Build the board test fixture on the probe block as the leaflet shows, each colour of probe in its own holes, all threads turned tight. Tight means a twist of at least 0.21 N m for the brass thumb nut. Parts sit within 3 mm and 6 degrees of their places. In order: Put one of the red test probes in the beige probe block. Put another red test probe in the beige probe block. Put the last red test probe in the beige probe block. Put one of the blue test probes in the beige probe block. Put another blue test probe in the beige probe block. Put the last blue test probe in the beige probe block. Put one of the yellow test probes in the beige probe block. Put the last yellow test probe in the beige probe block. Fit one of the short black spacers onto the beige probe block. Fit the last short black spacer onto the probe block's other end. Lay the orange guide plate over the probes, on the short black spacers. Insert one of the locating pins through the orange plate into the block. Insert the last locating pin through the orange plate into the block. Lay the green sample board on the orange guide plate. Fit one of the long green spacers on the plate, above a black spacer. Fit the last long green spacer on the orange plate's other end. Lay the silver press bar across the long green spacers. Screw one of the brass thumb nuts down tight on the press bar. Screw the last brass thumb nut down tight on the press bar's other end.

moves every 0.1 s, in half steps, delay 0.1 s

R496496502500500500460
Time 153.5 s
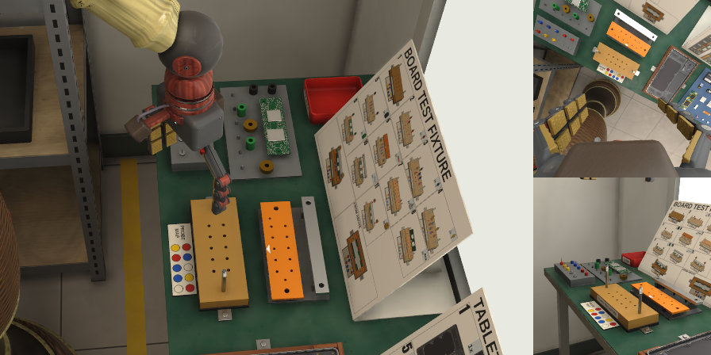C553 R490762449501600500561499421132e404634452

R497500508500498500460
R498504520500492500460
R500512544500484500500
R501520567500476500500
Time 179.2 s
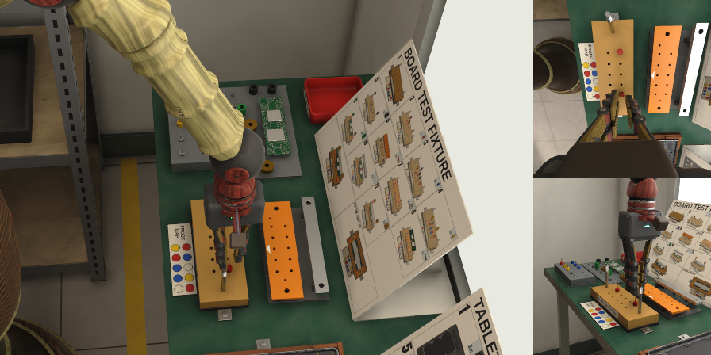C553 R507819455501600500599499513014e445663454

R479458577
R473472593
R469484599
R472490600
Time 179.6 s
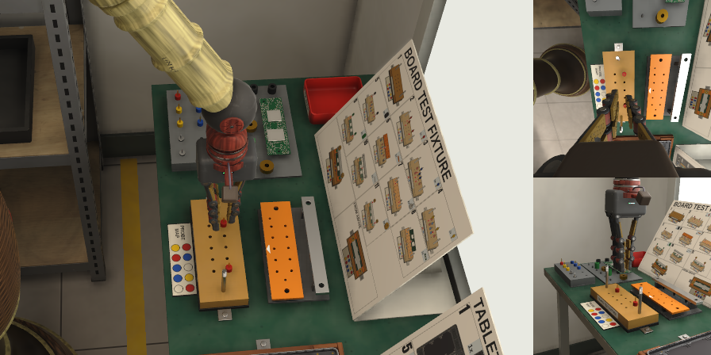C553 R502811473501600499599499513014e439658465

R470496601503502501500
R470498601
R470502601
R472506600
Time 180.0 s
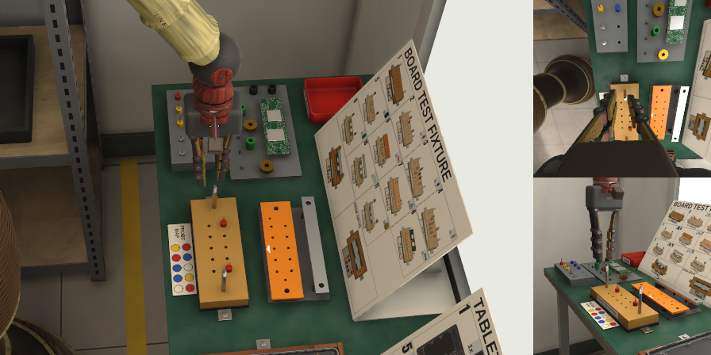C553 R496811495500600499599500512022e435658476

R472508600
R472510600
R472512600
R472512600
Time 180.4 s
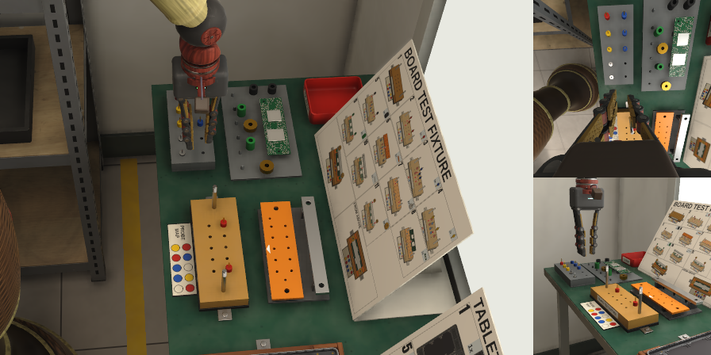C553 R490813518500600499599500512022e433661488

R472514600
R471518598
R472522595
R476522589
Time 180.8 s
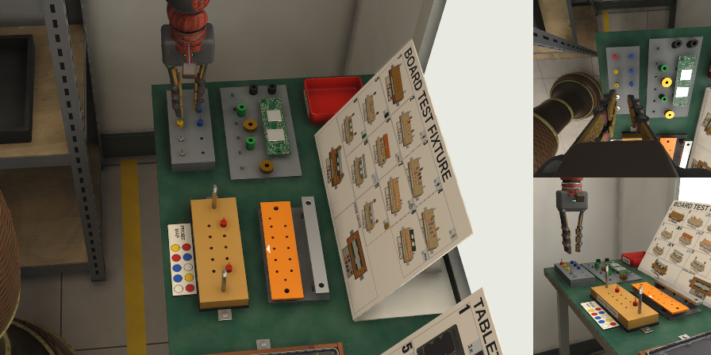C553 R483817540500600499599500512022e432666501

R481524576
R484524557
R492522532
R498518510502500499500
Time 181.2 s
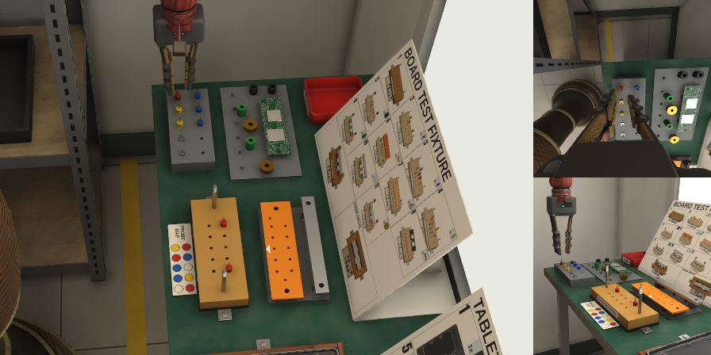C553 R479823555500600499599500512022e431672510

R499510498
R499500498
hold
hold
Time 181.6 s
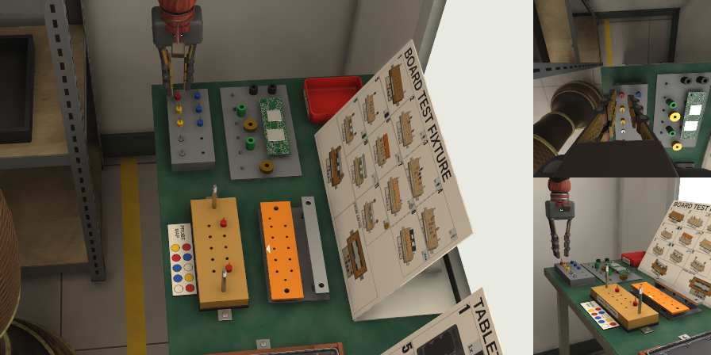C553 R479825556500600500599500512022e432673510

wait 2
R502496495
hold
R500496496
hold
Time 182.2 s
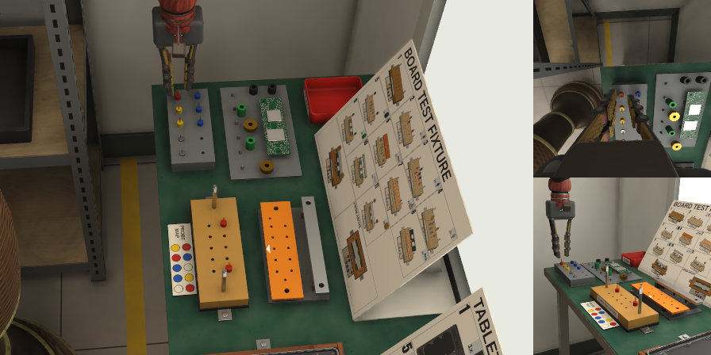C553 R479825555500600500599500512022e432673510

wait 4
R499506498
R499514498
R498522496
R498526496
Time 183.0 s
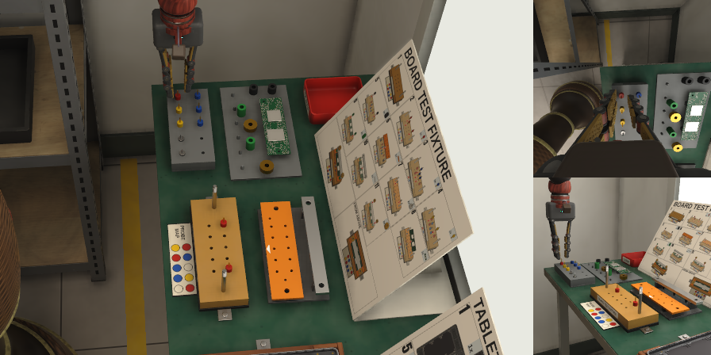C553 R479827556500600500599500512022e433676511

R498522496
R499512498
hold
hold
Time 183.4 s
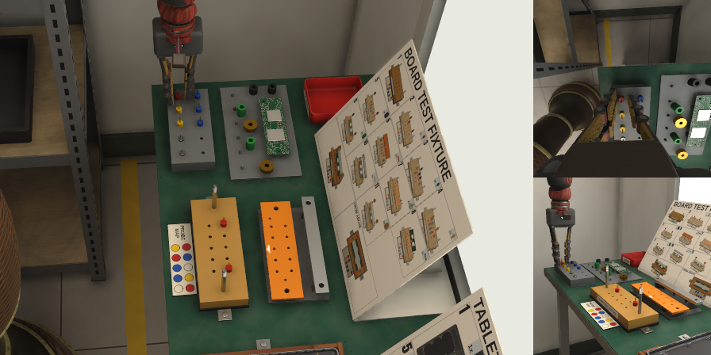C553 R479832555500600500599500512022e434678512

R501496497500500500478
hold
hold
hold
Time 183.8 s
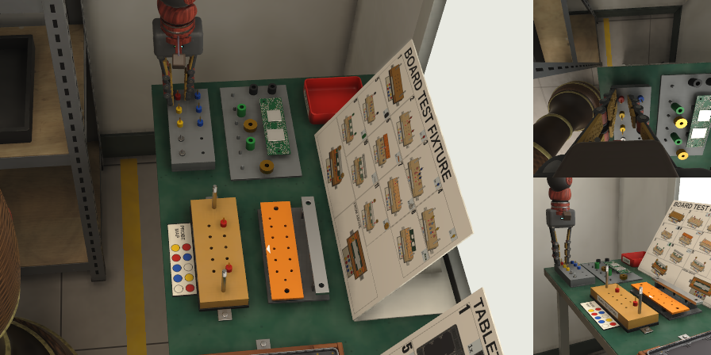C553 R479832555500600500599500512022e434678512

hold
hold
hold
hold
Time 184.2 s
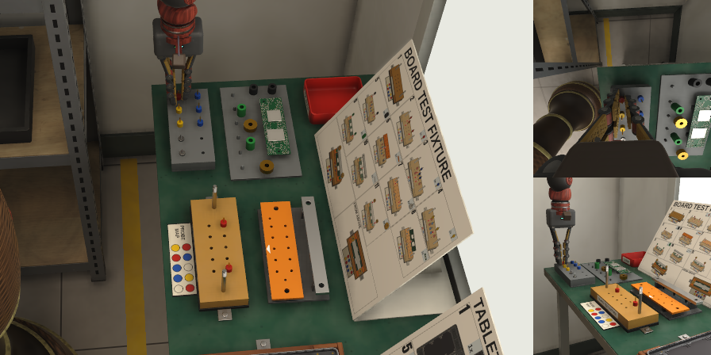C553 R479832555500600500599500512010e434678512

hold
hold
R499484498
R499468498
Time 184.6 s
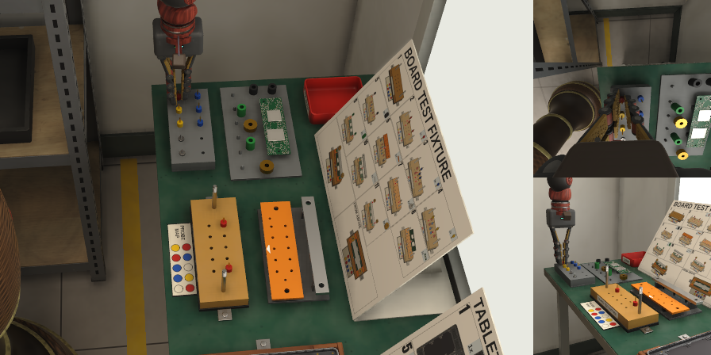C553 R479832555500600500599500512009e434678512

R499446498
R499430494
R504418479
R509418461
